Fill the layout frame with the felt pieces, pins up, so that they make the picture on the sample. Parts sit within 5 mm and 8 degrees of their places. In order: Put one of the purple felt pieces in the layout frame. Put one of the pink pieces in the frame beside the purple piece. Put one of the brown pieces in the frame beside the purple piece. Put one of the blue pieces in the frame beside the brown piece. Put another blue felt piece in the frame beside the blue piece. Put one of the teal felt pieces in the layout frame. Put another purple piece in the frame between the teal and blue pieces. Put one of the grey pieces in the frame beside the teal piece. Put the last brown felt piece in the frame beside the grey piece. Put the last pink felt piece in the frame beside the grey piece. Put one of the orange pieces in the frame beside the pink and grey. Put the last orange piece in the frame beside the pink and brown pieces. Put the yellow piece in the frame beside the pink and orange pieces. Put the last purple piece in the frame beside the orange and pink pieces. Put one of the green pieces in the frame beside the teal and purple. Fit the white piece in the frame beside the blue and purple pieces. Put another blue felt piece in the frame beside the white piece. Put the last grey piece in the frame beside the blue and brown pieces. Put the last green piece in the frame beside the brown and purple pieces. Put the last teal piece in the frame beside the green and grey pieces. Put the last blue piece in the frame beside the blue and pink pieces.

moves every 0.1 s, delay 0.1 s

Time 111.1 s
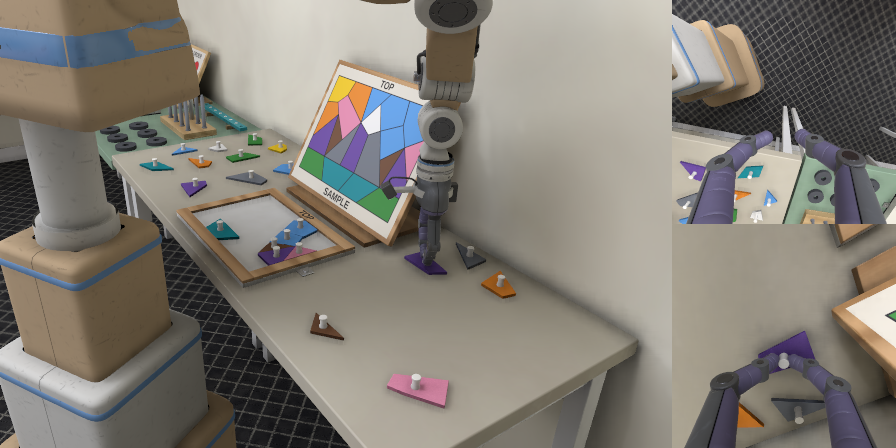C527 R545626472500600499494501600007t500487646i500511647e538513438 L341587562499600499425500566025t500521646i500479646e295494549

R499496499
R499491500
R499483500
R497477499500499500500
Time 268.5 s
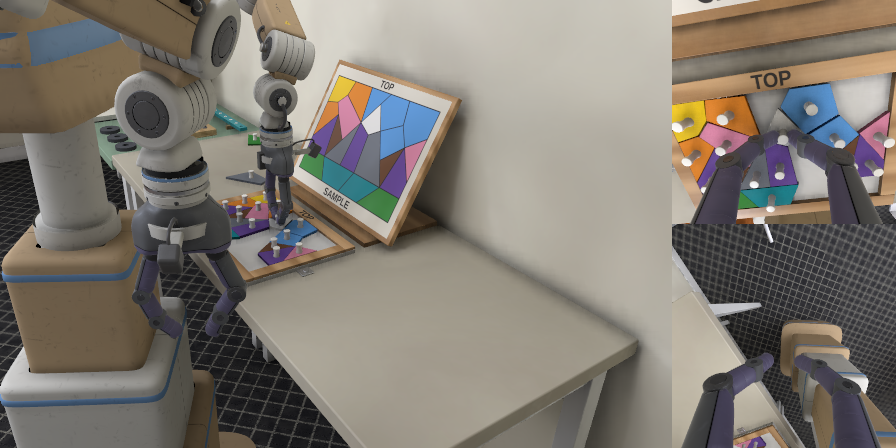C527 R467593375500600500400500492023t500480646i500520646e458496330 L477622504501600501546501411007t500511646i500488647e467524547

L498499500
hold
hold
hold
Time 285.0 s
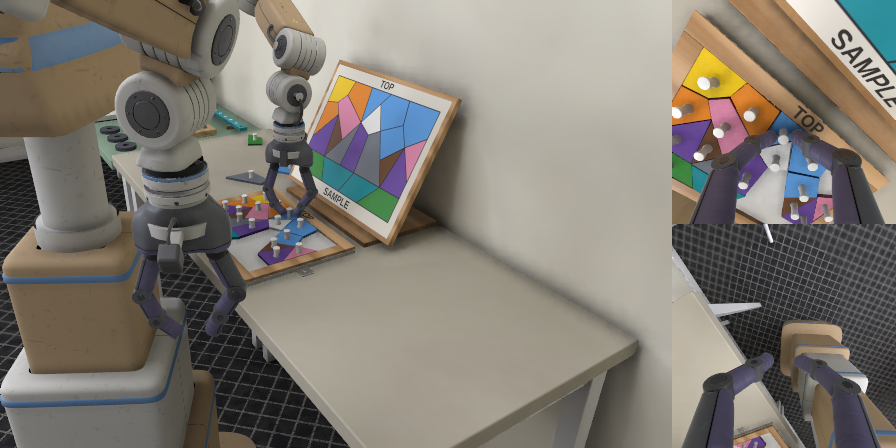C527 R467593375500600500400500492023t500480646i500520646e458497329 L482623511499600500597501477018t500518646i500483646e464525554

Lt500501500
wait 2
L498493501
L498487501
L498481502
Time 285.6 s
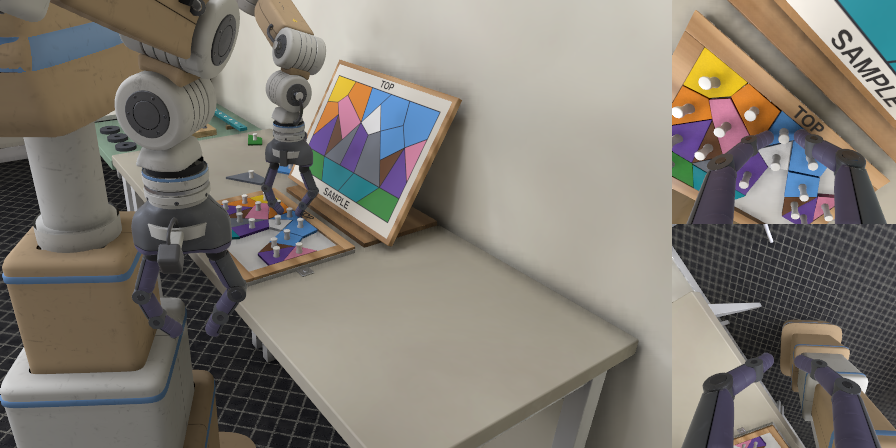C527 R467593375500600500400500492023t500480646i500520646e458497329 L481622511500600500597501477023t500520646i500480646e464524554

L497478504501501500500
L492479514501505500500
L486483527500509500500
L484487538500512500500
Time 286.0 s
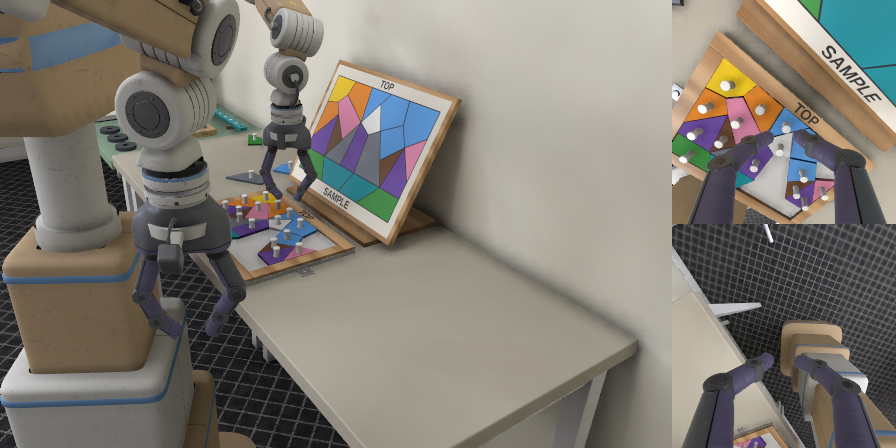C527 R467593375500600500400500492023t500480646i500520646e458497329 L480614514500600501597500474023t500520646i500480646e464519558

L483491544500513500500
L481493544500514501500
L478495544500514501500
L476498544500514500500
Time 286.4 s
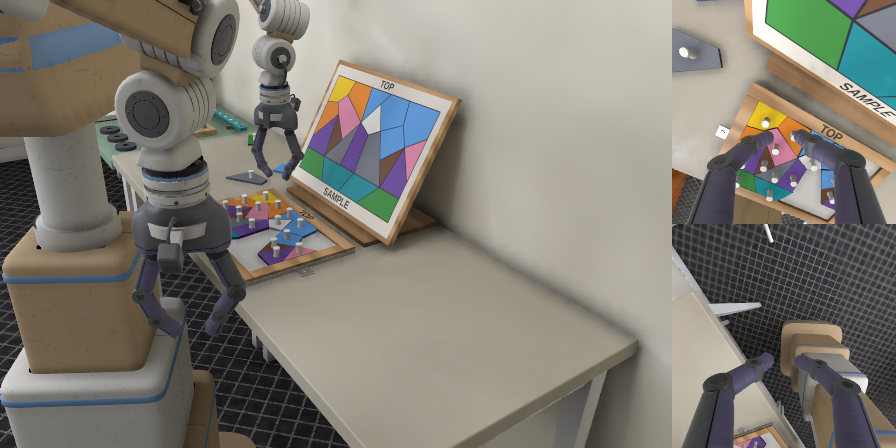C527 R467593375500600500400500492023t500480646i500520646e458497329 L473609531500600501590500456023t500520646i500480646e455514574

L476500545500514500500
L476502545500514500500
L478504544500514500500
L480505541500513500500e468492518
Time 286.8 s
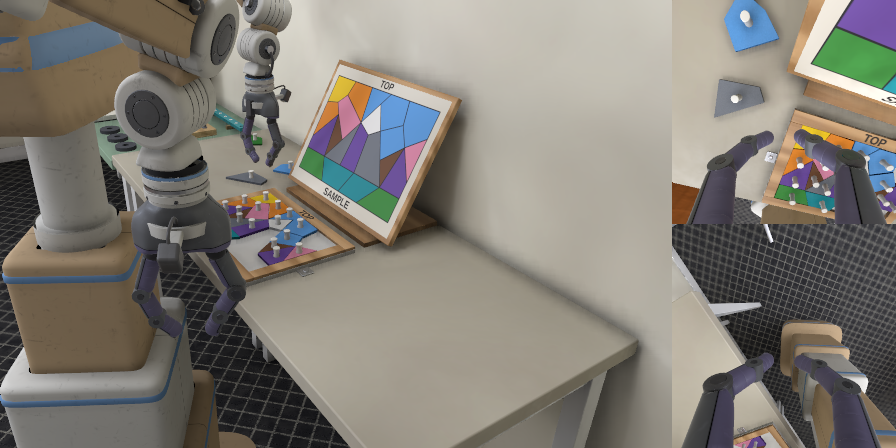C527 R467593376500600500400500492023t500480646i500520646e458497329 L463610550501600501579500439023t500520646i500480646e439511588

L483506535500511500500
L489508524500508500500
L492511515501505500500
L495512507
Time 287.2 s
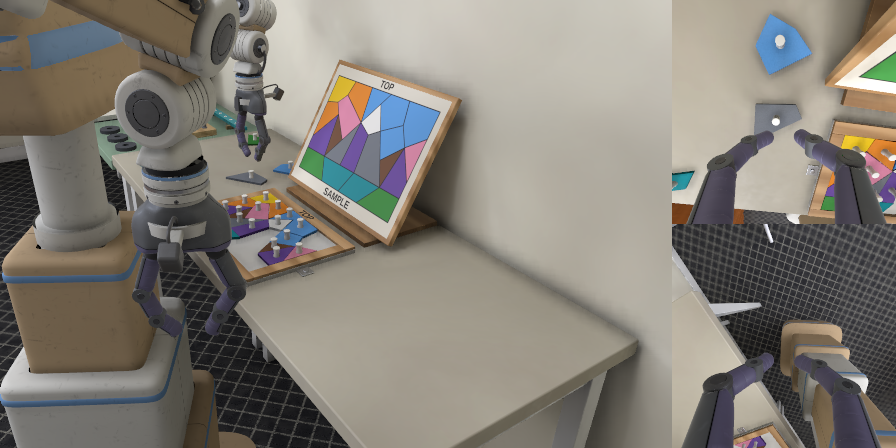C527 R467593376500600500400500492023t500480646i500520646e458497329 L456613565501600500568500427023t500520646i500480646e427509594

L498511502500501499500
L499509500
L499506499
L498504499
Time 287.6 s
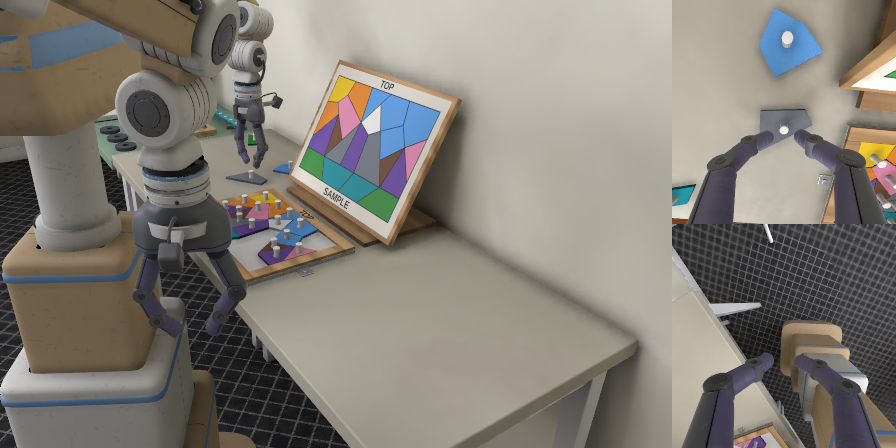C527 R467593376500600500400500492023t500480646i500520646e458497329 L455618567501600501566500425023t500520646i500480646e427511594

L499503500
L499501500
hold
hold
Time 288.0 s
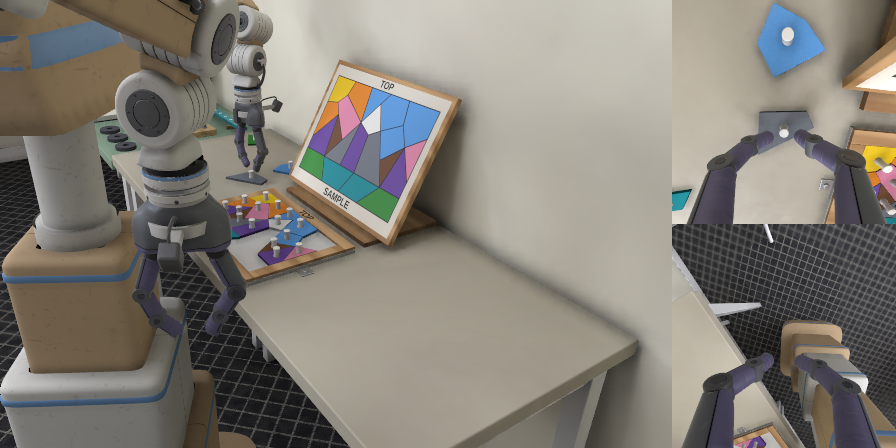C527 R467593376500600500400500492023t500480646i500520646e458497329 L455620567501600501567500425023t500520646i500480646e427512593

hold
hold
hold
L500499499
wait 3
L498501500
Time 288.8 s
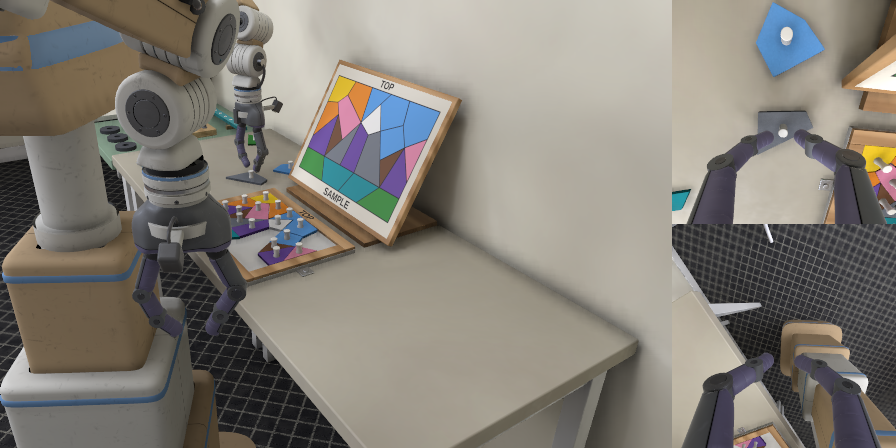C527 R467593376500600500400500492023t500480646i500520646e458497329 L455620566501600501567500425023t500520646i500480646e427512593

L498504500
L499506500
L499506499
L499505499
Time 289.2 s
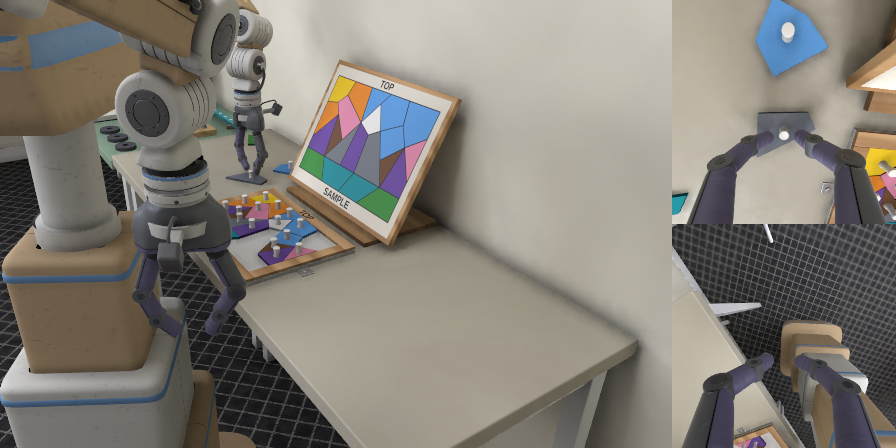C527 R467593376500600500400500492023t500480646i500520646e458497329 L455622567501600501567500425023t500520646i500480646e428513593

L499503500
L499502500
L499501500
hold
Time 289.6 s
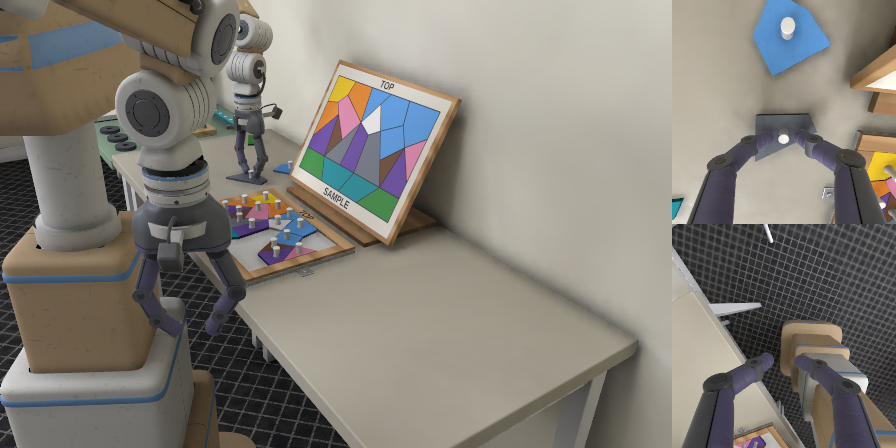C527 R467593376500600500400500492023t500480646i500520646e458497329 L455624566501600501566500425023t500520646i500480646e429514592

hold
Lt500496500i500504500
hold
Lt500496500i500504500
Lt500496500i500504500
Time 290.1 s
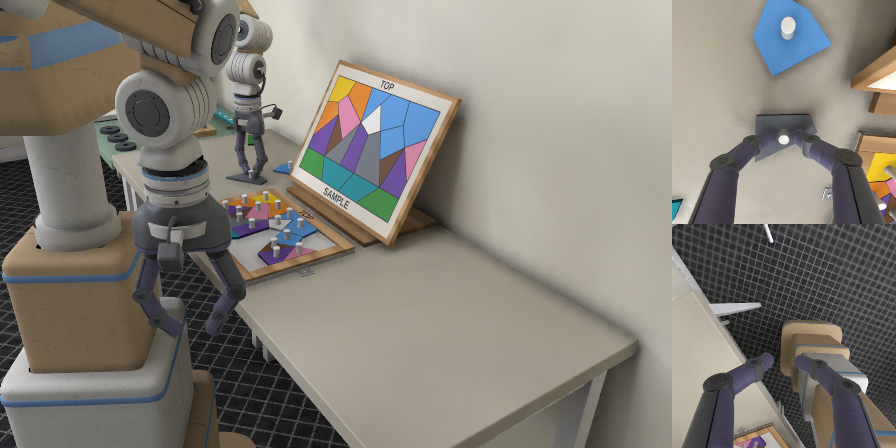C527 R467593376500600500400500492023t500480646i500520646e458497329 L455624566501600501566500425016t500516646i500483646e429514592

Lt500496500i500504500
Lt500496500i500504500
Lt500496500i500505500
Lt500498499i500503499
Lt500498499i500505498
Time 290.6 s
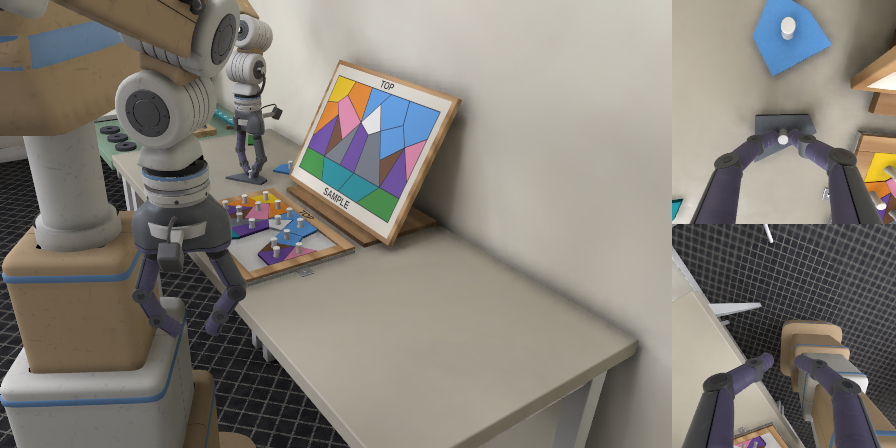C527 R467593376500600500400500492023t500480646i500520646e458497329 L455624566501600501567500425009t500512646i500487647e429514592

Lt500496498i500507497
Li500506498
hold
hold
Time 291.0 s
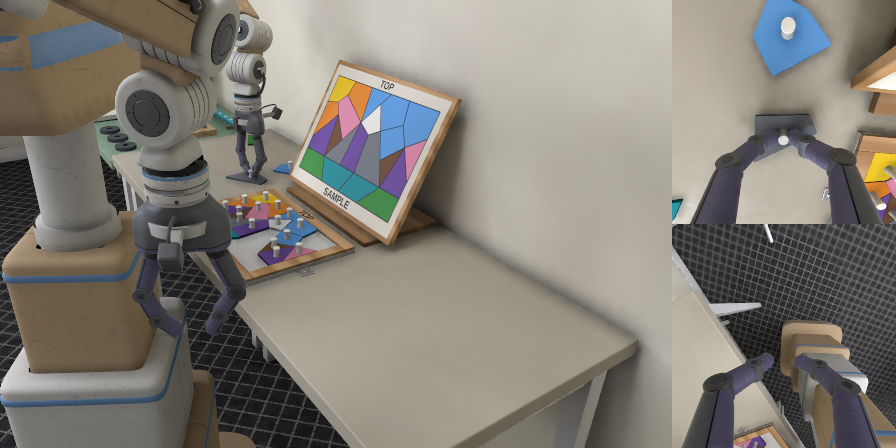C527 R467593376500600500400500492023t500480646i500520646e458497329 L455624566501600501567500425007t500512646i500488646e429514592

L499493499
L500486499
L500480498500499500500
L500477494500498500500
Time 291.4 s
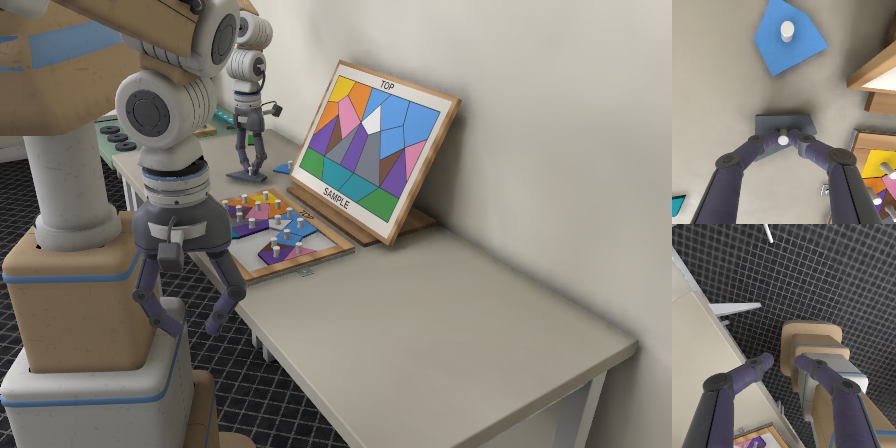C527 R467593376500600500400500492023t500480646i500520646e458497329 L455622566501600501567500425007t500512646i500488646e428513593

L502480484500491501500
L504486474500485501500
L505492468500482500500
L506494467500481500500
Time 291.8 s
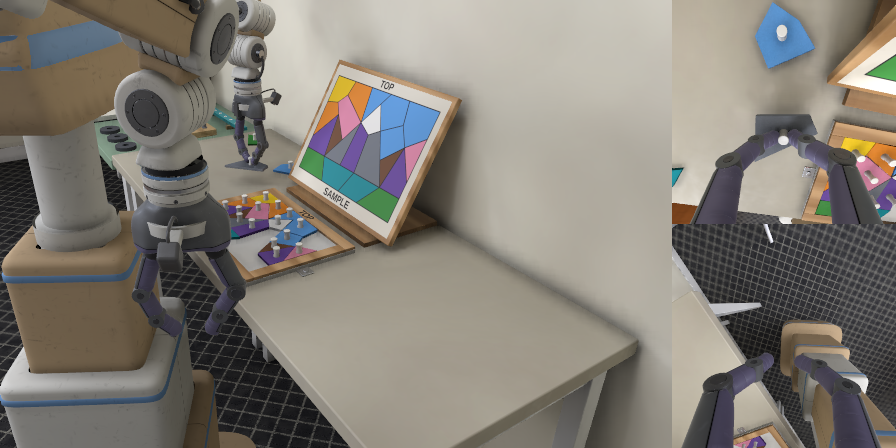C527 R467593376500600500400500492023t500480646i500520646e458497329 L457614559501600501577500436007t500512646i500488646e431512591

L506496466500480500500e529505484
L506498467500481500500
L505498468500481501500
L505498468500481501500
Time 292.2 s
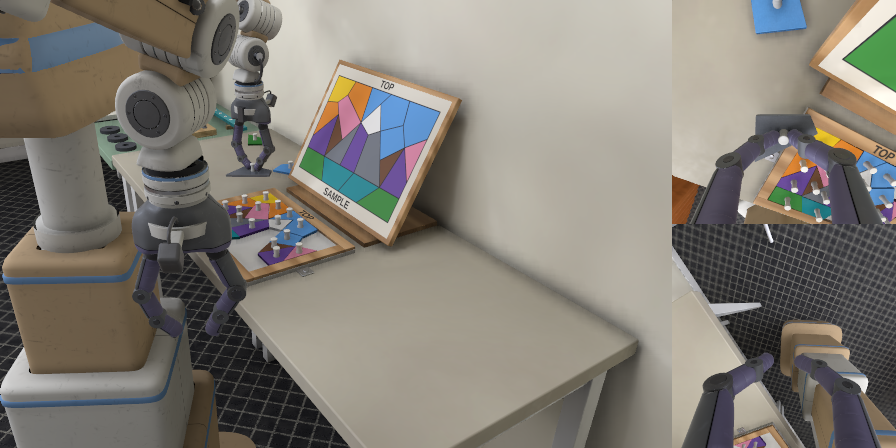C527 R467593376500600500400500491023t500480646i500520646e458497329 L459613546501600501590500457007t500512646i500488646e440514586

L505498467500481500500
L505499467500480500500
L504498467500481500500
L504498467500481500500
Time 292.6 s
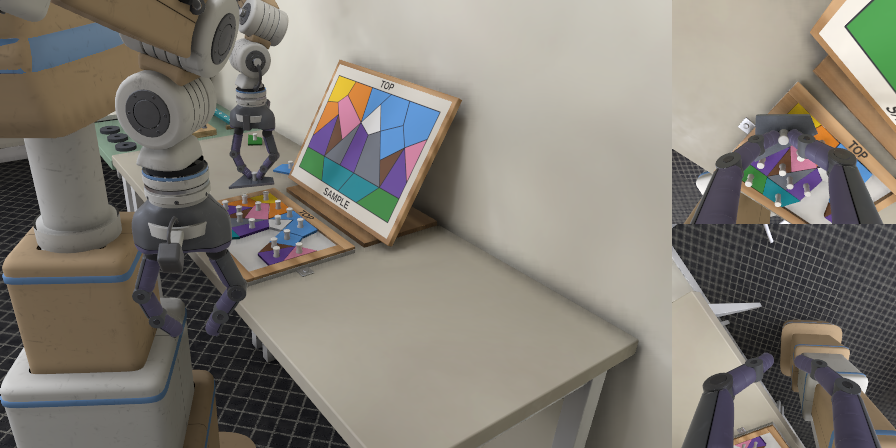C527 R467593375500600500400500492023t500480646i500520646e458497329 L462613532500600501599500485007t500512646i500488646e451517577

L505498466500481500500
L505499467500480500500
L504498467500480499500e519503469
L504498467500481499500e520497467
